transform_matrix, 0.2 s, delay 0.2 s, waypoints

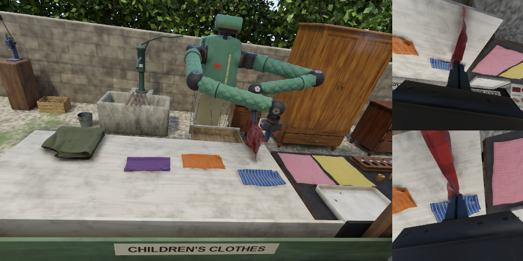R 859 182 996, -11 8 -99, 0 100 8, 3. L 676 164 1017, 47 8 -88, -2 100 8, 2. Base. Camera 1838 -406 1565, -86 14 -48, 9 99 12
right matrix: -0.994 0.001 -0.108 0.859 -0.007 0.997 0.078 0.182 0.108 0.078 -0.991 0.996; gripper: 0.003
left matrix: -0.883 -0.019 0.468 0.676 0.018 0.997 0.076 0.164 -0.469 0.076 -0.880 1.017; gripper: 0.002
base: 0.000 0.000 0.000

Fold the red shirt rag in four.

right matrix: -0.994 0.001 -0.107 0.864 -0.008 0.996 0.084 0.135 0.107 0.084 -0.991 0.966; gripper: 0.006
left matrix: -0.882 -0.020 0.471 0.681 0.021 0.997 0.080 0.119 -0.471 0.080 -0.879 0.986; gripper: 0.000
base: -0.001 0.000 0.000
